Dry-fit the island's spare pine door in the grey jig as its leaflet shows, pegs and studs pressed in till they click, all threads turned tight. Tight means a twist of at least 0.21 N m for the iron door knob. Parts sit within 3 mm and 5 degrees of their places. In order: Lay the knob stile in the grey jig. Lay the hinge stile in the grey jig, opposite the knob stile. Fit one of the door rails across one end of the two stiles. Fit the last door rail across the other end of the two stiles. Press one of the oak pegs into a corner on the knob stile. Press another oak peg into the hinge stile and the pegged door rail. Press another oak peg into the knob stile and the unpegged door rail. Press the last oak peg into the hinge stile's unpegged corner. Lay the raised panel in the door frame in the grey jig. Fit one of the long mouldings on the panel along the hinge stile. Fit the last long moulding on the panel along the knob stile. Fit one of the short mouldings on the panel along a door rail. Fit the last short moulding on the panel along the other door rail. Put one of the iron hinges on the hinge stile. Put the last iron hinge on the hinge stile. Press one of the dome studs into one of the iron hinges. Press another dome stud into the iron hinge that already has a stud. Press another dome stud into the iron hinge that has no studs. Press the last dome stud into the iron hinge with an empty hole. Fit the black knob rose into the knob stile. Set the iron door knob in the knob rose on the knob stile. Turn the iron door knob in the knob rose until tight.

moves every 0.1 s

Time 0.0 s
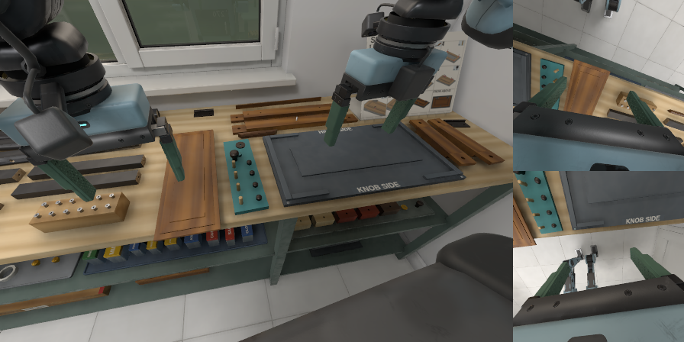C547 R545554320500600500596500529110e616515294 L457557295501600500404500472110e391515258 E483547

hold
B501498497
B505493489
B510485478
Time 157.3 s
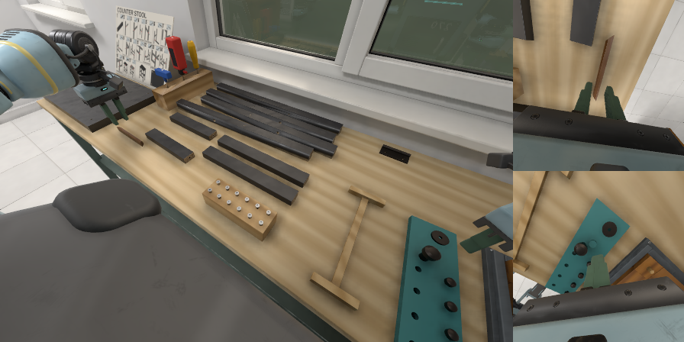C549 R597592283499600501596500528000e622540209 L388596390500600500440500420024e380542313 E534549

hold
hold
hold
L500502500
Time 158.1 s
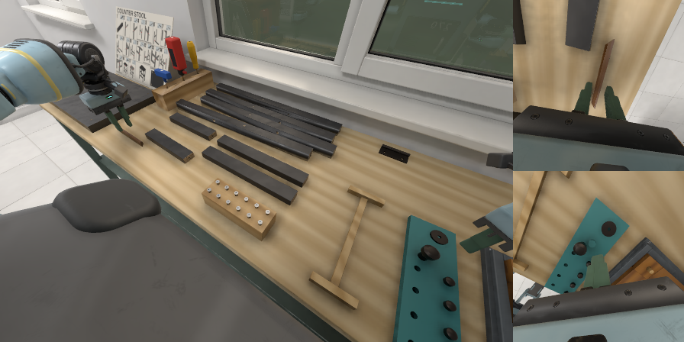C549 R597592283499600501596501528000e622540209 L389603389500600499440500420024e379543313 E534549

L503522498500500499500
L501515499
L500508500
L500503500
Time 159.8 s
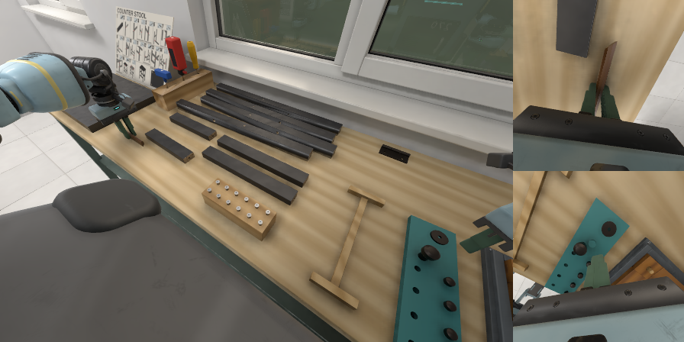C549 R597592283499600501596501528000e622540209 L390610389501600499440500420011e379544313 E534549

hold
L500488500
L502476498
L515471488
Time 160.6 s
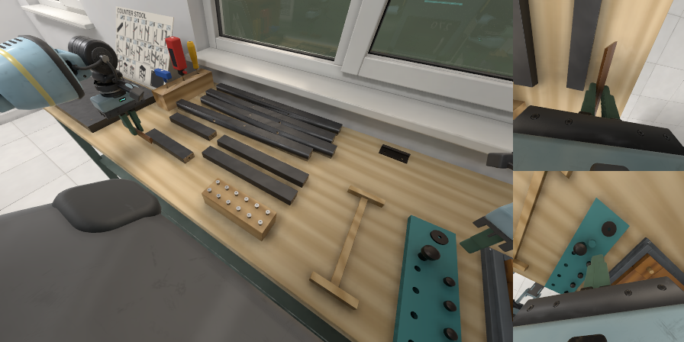C549 R597592283499600501596501528000e622540209 L410595374500600500440500420011e373543306 E534549

L556491459
L552494461
L547497465
L539502472500500500500
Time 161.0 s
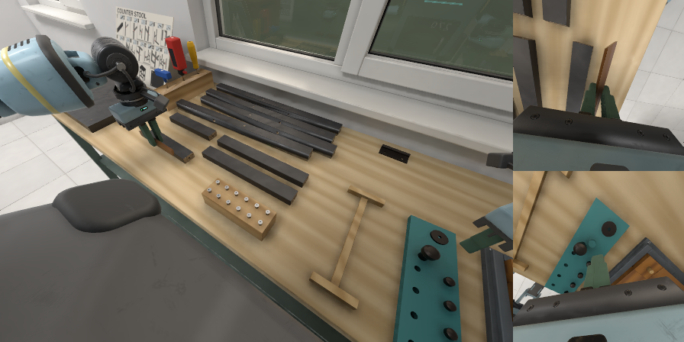C549 R597592283499600501596501528000e622540209 L431593358500600500440500420011e373542306 E534549

L530506479
L517505488
hold
hold
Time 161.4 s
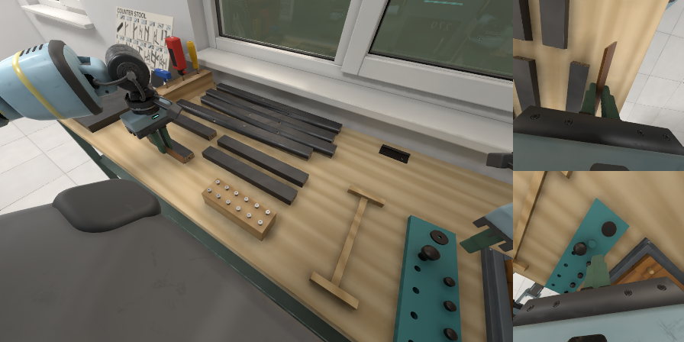C549 R597592283499600501596501528000e622540209 L437595353500600500440500420011e374542308 E534549

hold
hold
B500499499
B501496491
B502491476
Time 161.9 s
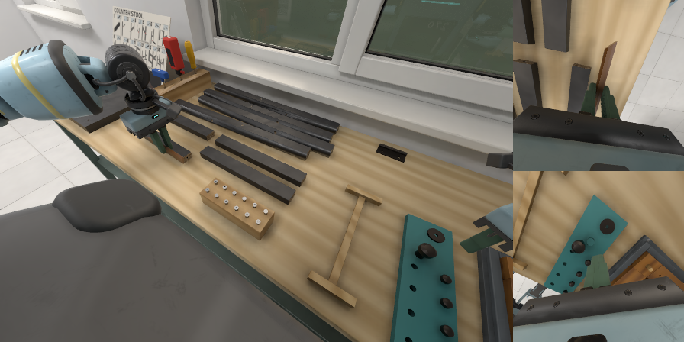C549 R597592283499600501596500528000e622540210 L437595353501600500440500420011e374542307 E534549

B502485459
B502479445
B503476436
B503475432
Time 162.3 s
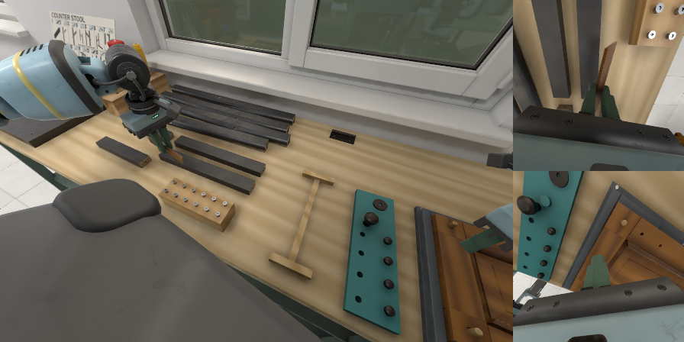C549 R597592283499600501596501528000e620540214 L437595353500600500440500420011e370542306 E534549

B503475434
B503477440
B503481450
B502487464
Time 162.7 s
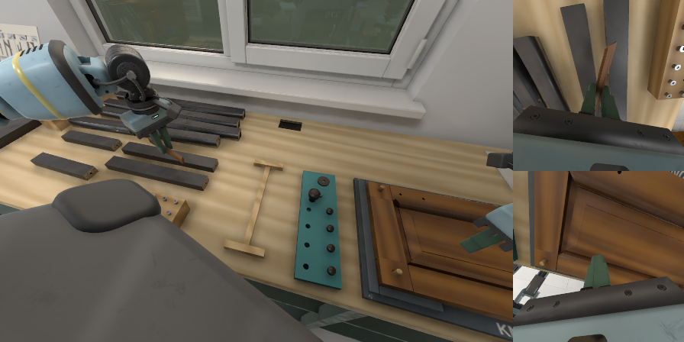C549 R596592283499600501596501528000e621540212 L437594353500600500440500420011e372542307 E534549

B501494481
B501497490
B503495483
B506489466
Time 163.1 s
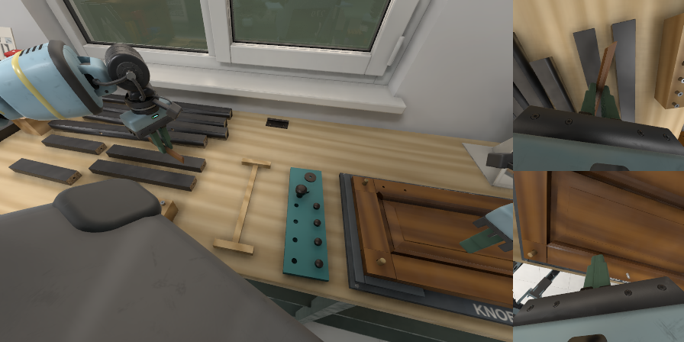C549 R597592283499600501596500528000e622540211 L437595353501600500440500420011e373542307 E535549

B510483450
B512479439
B512477433
B512477432
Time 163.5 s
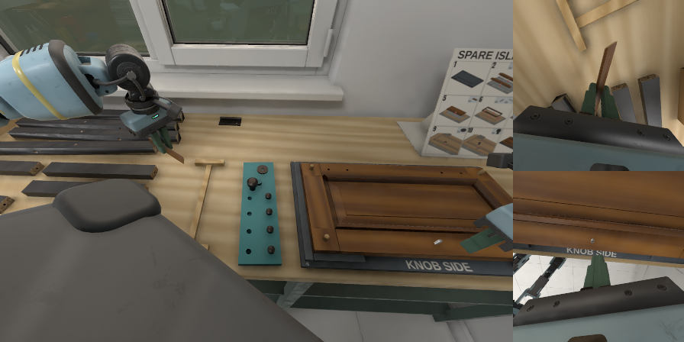C549 R597592283499600501596501528000e622540209 L437595353500600500440500420011e374542308 E534549

B511479437
B509482446
B507487461
B504493477
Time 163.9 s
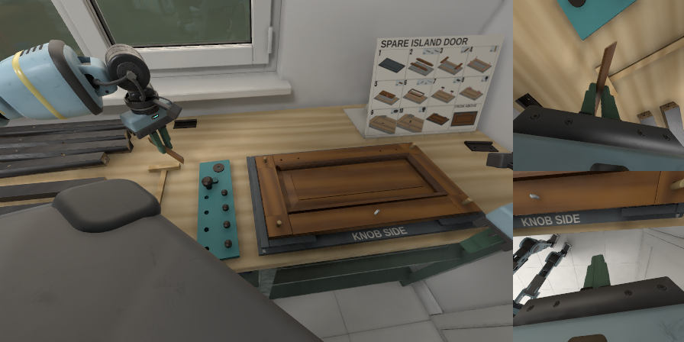C549 R596592283499600501596501529000e621540211 L437595353500600500440500420011e372542307 E534549

hold
hold
hold
hold
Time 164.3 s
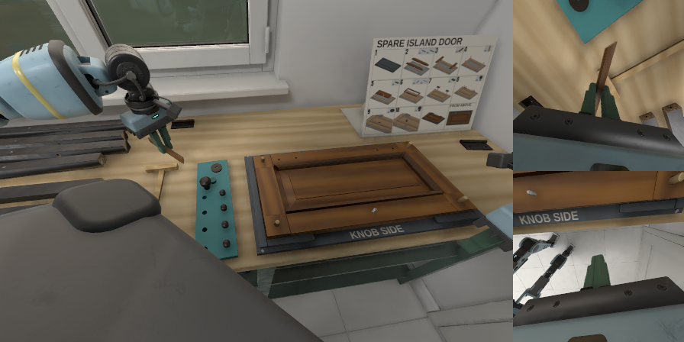C549 R597592283499600501596501528000e622540209 L437595353500600500440500420011e375542308 E534549

hold
hold
hold
L510492496500503500500
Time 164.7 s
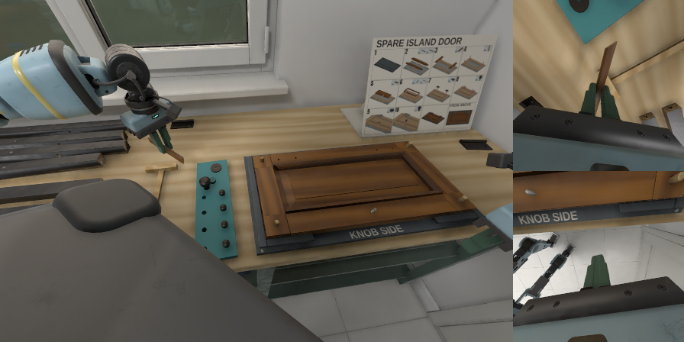C549 R597592283499600501596501528000e622540209 L437594353500600500440500420011e374542308 E534549

L522485492500506500500
L537486488500511500500
L549491484500514500500
L557494480500517500500
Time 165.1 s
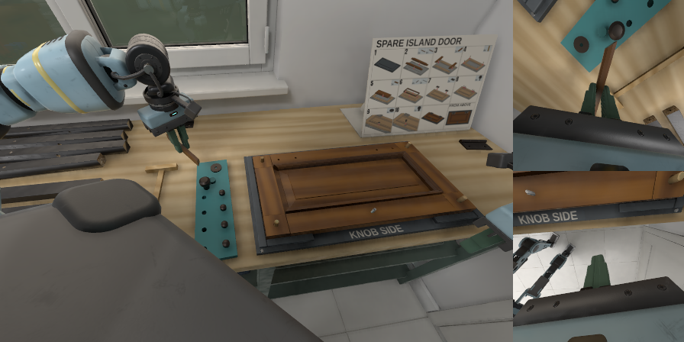C549 R597592283499600501596501528000e622540209 L454589347500600500427500432011e382543316 E534549

L561497479500518500500
L563498478500518500500e546501534
L563500478499518500500e553498532
L562500479500518500500
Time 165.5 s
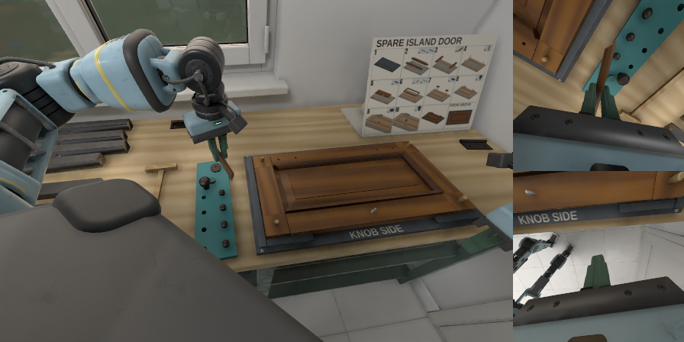C549 R597592283499600501596501528000e622540209 L478588339500600500413500451011e402543330 E534549

L562501479500518499500
L560504479500518499500
L556506481500517500500
L547509484500514500500e547502508
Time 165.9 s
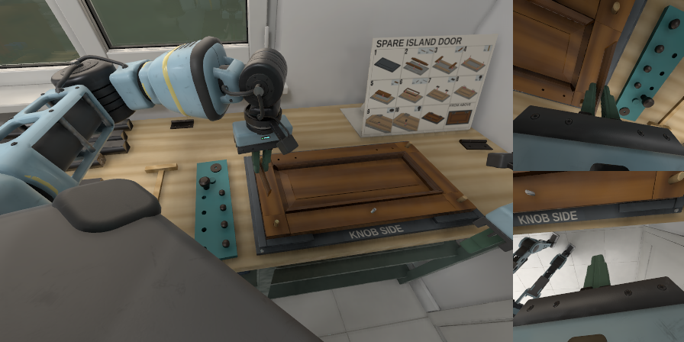C549 R597592283499600501596501528000e622540209 L506590328499600500402499478011e427545338 E534549

L538512487500511499500e537501504
L526515491500507499500e525506501
L515516495500504499500
L506511498
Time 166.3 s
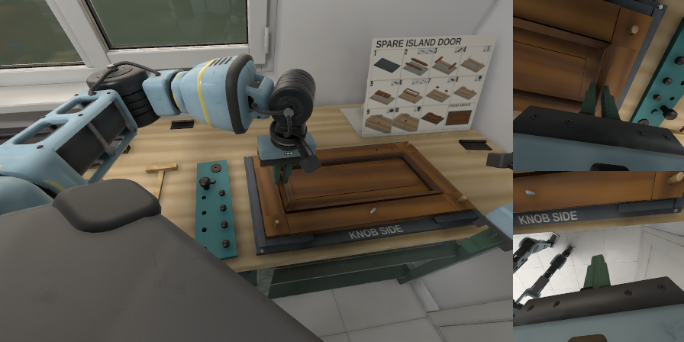C549 R597592283499600501596501528000e622540209 L516597325500600500401500487011e439547339 E534549

hold
L500500500500500500500
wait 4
L499499500
hold
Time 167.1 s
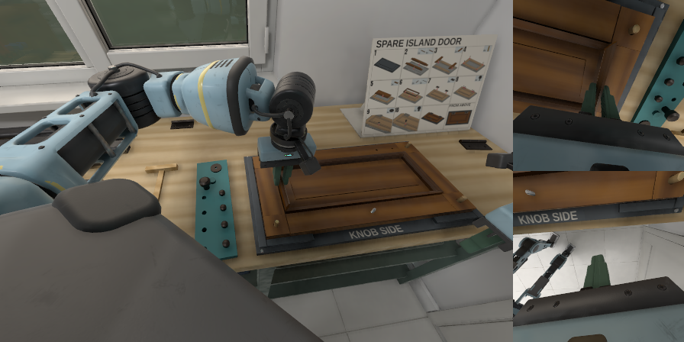C549 R597592283499600501596501528000e622540209 L516597325500600500401500488011e440547339 E534549

hold
hold
L500502501
L500504501
L500505502499500500500
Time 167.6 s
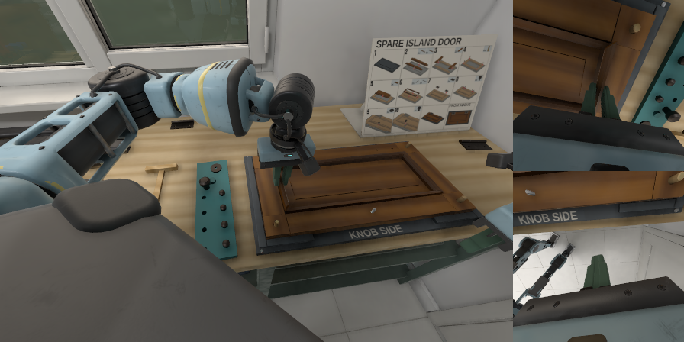C549 R597592283499600501596501528000e622540209 L515598325500600499401500488011e439548339 E534549

L500505502
L500505502
L500505501
L500506501
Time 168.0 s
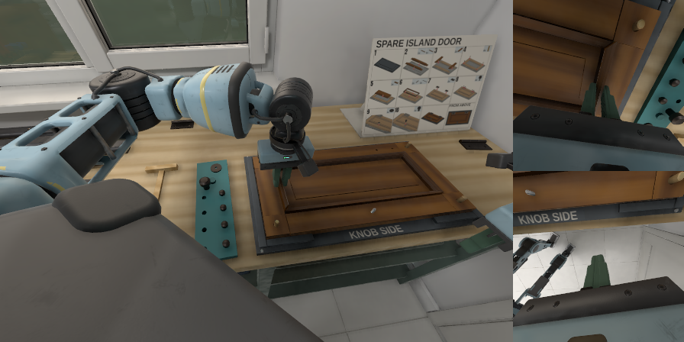C549 R597592283499600501596501528000e622540209 L516600326500600499401500488011e439549339 E534549

L501504500
L502502500
L502502499
L501504499
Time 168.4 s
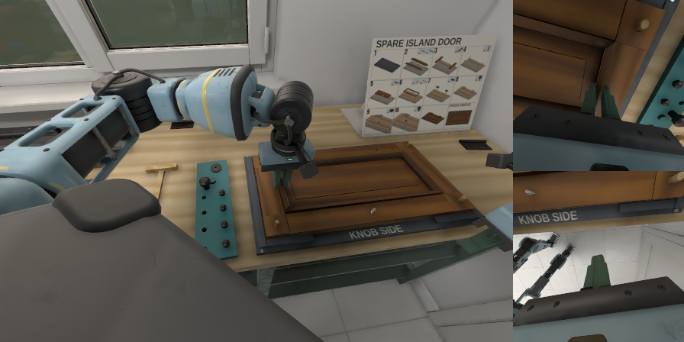C549 R597592283499600501596501528000e622540209 L516602326500600499401500488011e440550339 E534549

L500505500
L499504500
hold
L500501500
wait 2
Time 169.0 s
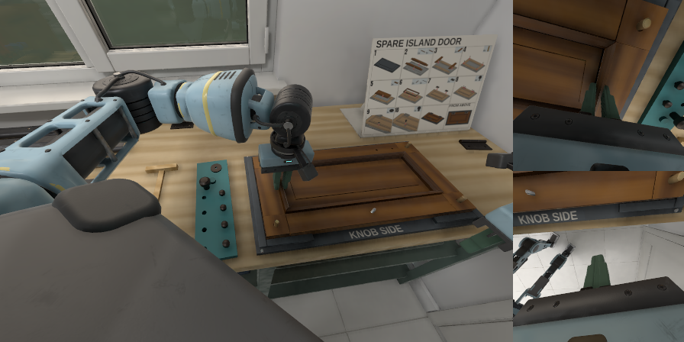C549 R597592283499600501596501528000e622540209 L516603326500600499401500488011e440550339 E534549

L500500500
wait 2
L500500500499500500510
L500500500499500500509
L500500500500500500500
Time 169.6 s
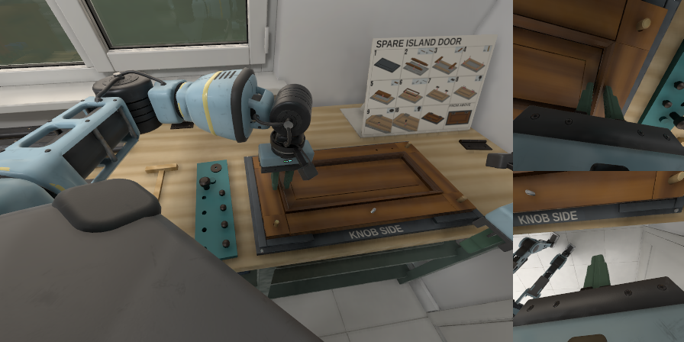C549 R597592283499600501596501528000e622540209 L516603326500600498401500488020e440550339 E534549

hold
hold
hold
L495490501500496500500
L488480502499491500540
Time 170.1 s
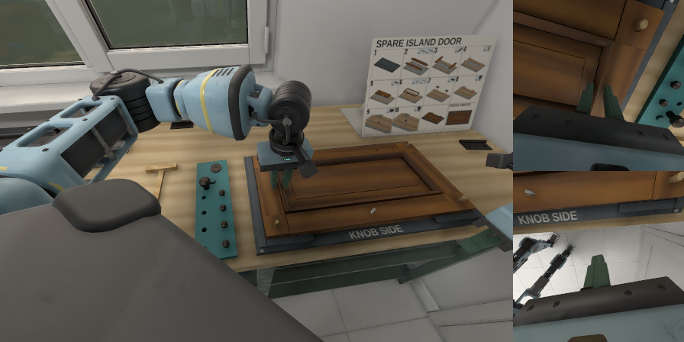C549 R597592283499600501596501528000e622540209 L515600326500600498401500484020e439550339 E534549

L475481505497481499540
L462489508496472498540
L451494510496464498540
L446496510495459497540e435495484
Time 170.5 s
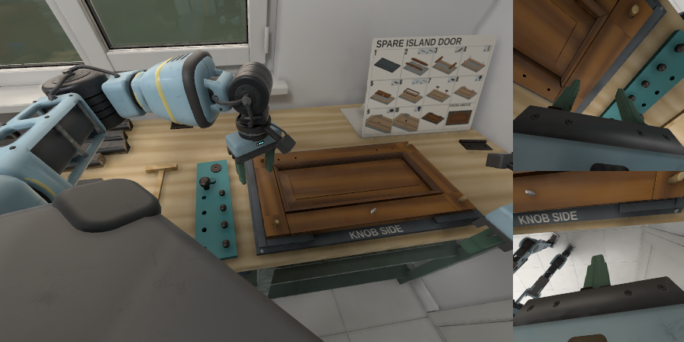C549 R597592283499600501596501528000e622540209 L498595330505600494418500443073e422548337 E534549

L444498512495457496532
L444500514496456496500
L447500518497456496500
L450500523498456495500
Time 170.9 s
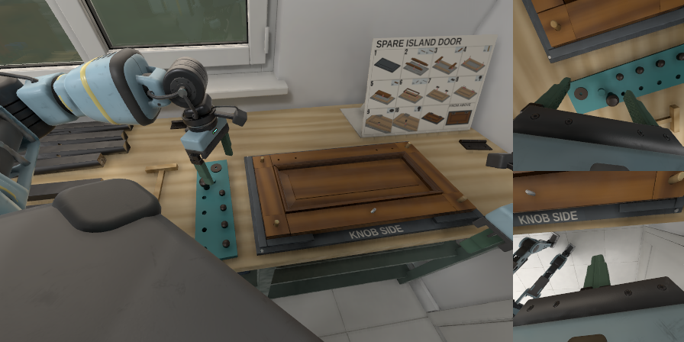C549 R597592283499600501596501528000e622540209 L477595336514599494463500407097e393546325 E534549

L454500530499457495500
L457500536499457495500
L460500543500457495500
L462500548502457495500
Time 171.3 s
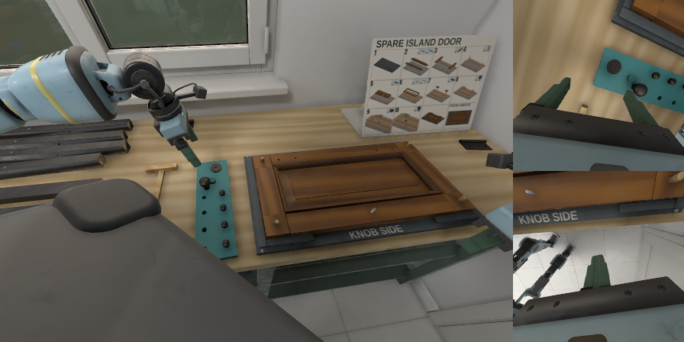C549 R597592283499600501596501528000e622540209 L456595354523597507534499406097e378543312 E534549

L465500554503456496500
L468499559504456496500
L471500564504457497500
L473501567505458497500
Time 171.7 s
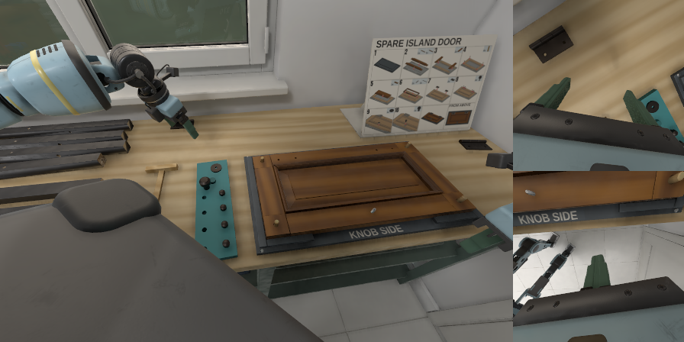C549 R597592283499600501596501528000e622540209 L443595380518595525584499446097e377543311 E534549

L474504565505459498500
L475506561505461499500e522504523
L479510553505466500500
L483512543505473501500
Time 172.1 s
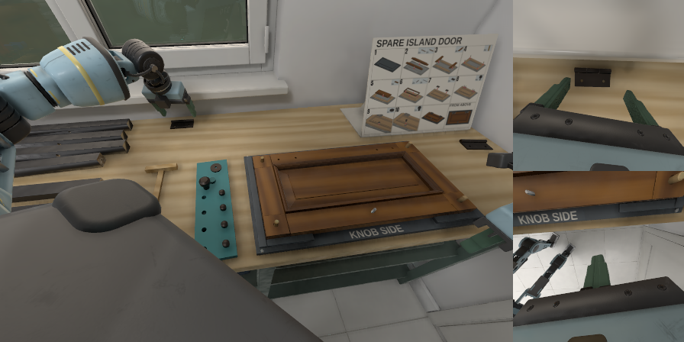C549 R597592283499600501596501528000e622540209 L434597402504593536600499492097e386545320 E534549

L489518527503482501500
L495519515502490501500
L499513506
L501504502
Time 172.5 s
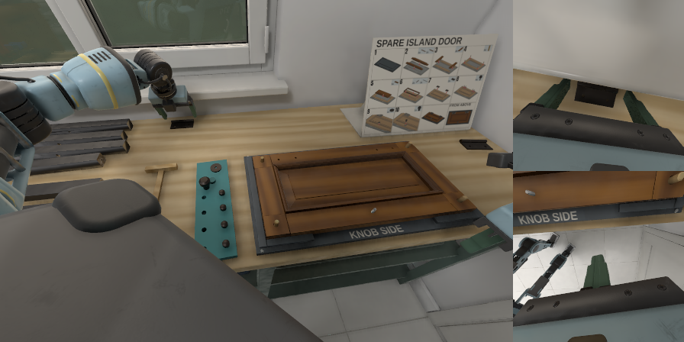C549 R597592283499600501596501528000e622540209 L430604410496592539599500510097e391548323 E534549

hold
hold
hold
L501507503
L501514505499500500500
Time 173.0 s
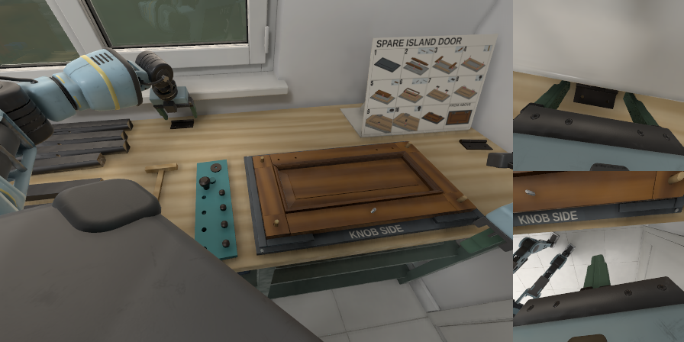C549 R597592283499600501596501528000e622540209 L431606411496592539600500510097e392548324 E534549

L501515505499501500500
L501510504
L500505502
L500502501
